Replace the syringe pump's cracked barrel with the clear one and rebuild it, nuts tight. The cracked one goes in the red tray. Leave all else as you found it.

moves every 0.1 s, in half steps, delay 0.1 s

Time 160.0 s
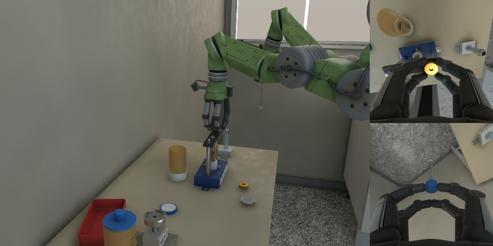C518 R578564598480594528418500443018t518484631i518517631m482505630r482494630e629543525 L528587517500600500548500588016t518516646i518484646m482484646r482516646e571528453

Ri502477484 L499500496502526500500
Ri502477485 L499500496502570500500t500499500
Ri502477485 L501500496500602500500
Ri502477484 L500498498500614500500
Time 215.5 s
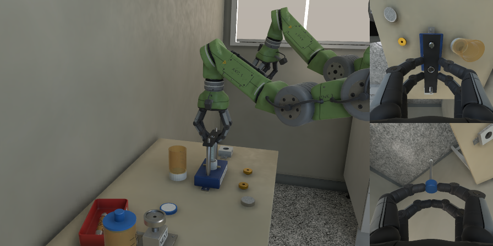C518 R578564598480594528418500443018t518484631i518517631m482505630r482494630e629542524 L524591504499600499405500530024t519519646i518479646m482479646r482520646e571549447

L500500498
L500502498t500488495i500517494m500517494r500483494
Lt500496498i500506498m500506498r500494498
Lt500501500i500499500m500499500r500501500
Lt500501500i500499500m500499500r500501500
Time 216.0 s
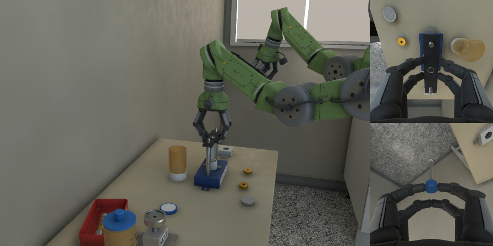C518 R578564598480594528418500443018t518484631i518517631m482505630r482494630e629542524 L524591504499600499405500530026t518520646i518478646m482479646r482520646e571549447

Lt500502500i500498500m500499500r500502500
Lt500502500i500498500m500498500r500502500
Lt500505500i500496500m500495500r500505500
Li500496500
Lt500504500
Lr500502500
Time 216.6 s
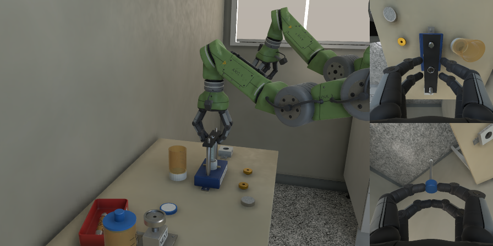C518 R578564598480594528418500443018t518484631i518517631m482505630r482494630e629542524 L524591504499600499405500530035t518526646i518474646m482474646r482525646e571550447

hold
hold
L503484497t500498501i500502501m500502501r500498501
L503470497500498500500t500496501i500504501m500504501r500496501
L507458497500494500500i500505500m500504500
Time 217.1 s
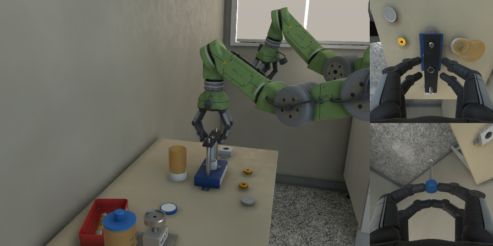C518 R578564598480594528418500443018t518484631i518517631m482505630r482494630e629542524 L524590504499600499405500530038t518527646i518473646m482473646r482527646e571549447

L515456499500486500500t500495500i500506500m500506500r500495500
L536468504502466500500t500495500i500506500m500506500r500495500
L558486508502444500500t500495498i500507498m500507498r500493498
L575498512500426500500t500498500i500502500m500502500r500498500
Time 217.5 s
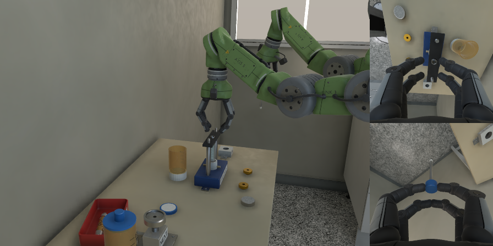C518 R578564598480594528418500443018t518484631i518517631m482505630r482494630e629542524 L527582505499600500402499518026t519521647i518479647m482478647r482522647e573544447

L581506515500414498500m500501500r500499500
L579524515500408498500
L571546513500408498500
L554576507502412498500
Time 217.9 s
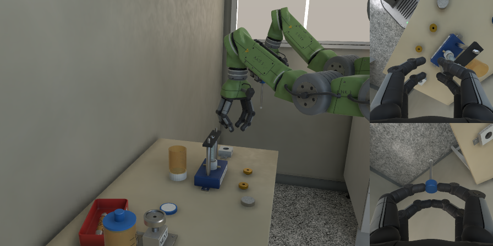C518 R578564598480594528418500443018t518484631i518517631m482505630r482494630e629542524 L543584508499600499409499460022t519519647i518481647m482481646r482519646e581542444

L538600504502416498500
L526608501502424500500
L522600503500434500500
L514574501502454500500
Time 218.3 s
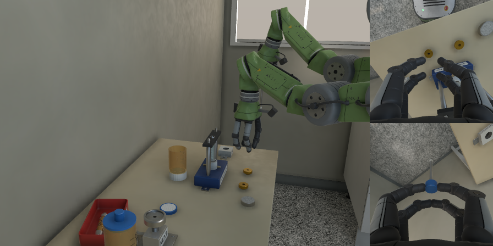C518 R578564598480594528418500443018t518484631i518517631m482505630r482494630e629542525 L552603510500600499448499414023t519519647i518481647m482481646r482519646e586549441

L508546500502472500500
L505522497502486500500
hold
hold
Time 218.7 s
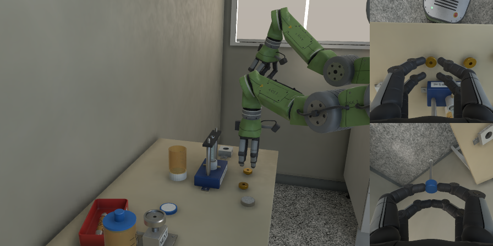C518 R578564598480594528418500443018t518484631i518517631m482505630r482494630e629542525 L554615511500600499471499404023t519519647i518481647m482481646r482519646e587552441

hold
L500506498
L500518498
L500526498
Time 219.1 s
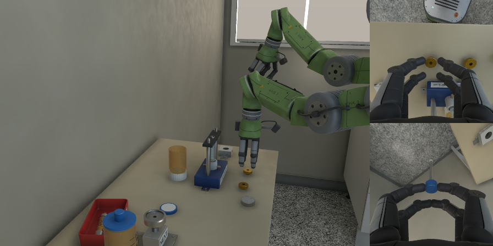C518 R578564598480594528418500443018t518484631i518517631m482505630r482494630e629542525 L554616511499600500471500404023t518519647i518481647m482481646r482519646e587552440

L500530498
L500528498
L500520498
hold
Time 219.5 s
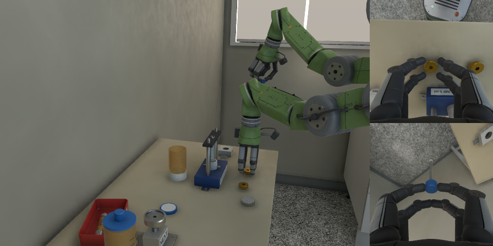C518 R578564598480594528418500443018t518484631i518517631m482505630r482494630e629542525 L554622511500600500471500404023t519519647i518481647m482481646r482519646e587554441

L501502496
hold
Lt500495500i500506500m500505500r500495500
hold
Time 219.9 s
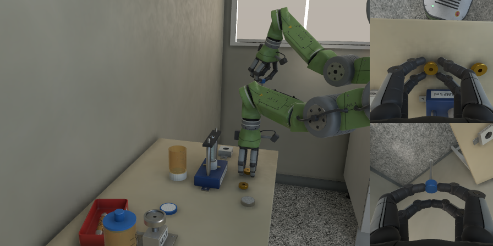C518 R578564598480594528418500443018t518484631i518517631m482505630r482494630e629542525 L554623511500600500471500404022t519519647i518481647m482481646r482519646e587555441

L500498498t500495500i500506500m500505500r500495500
Lt500495500i500505500m500505500r500495500
Lt500498499i500503499m500502499r500498499
Lt500494498i500509497m500508497r500492497
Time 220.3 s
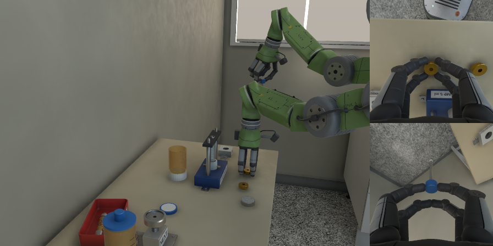C518 R578564598480594528418500443018t518484631i518517631m482505630r482494630e629542525 L554623511500600500471500404011t519513647i518487647m482487647r482514647e587555441

Li500507497m500506498r500494498
Lt500497499i500505498m500504499r500496499
L500492498t500498499m500503499r500496499
L500480498i500504499m500504499
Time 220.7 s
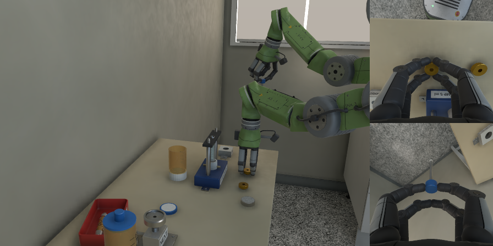C518 R578564598480594528418500443018t518484631i518517631m482505630r482494630e629542525 L554623511500600500471500404003t519510646i518491646m482490646r482511646e587555441

L500472498
L501468496t500497499
L503474497r500495498
Li500505498m500505498r500494498
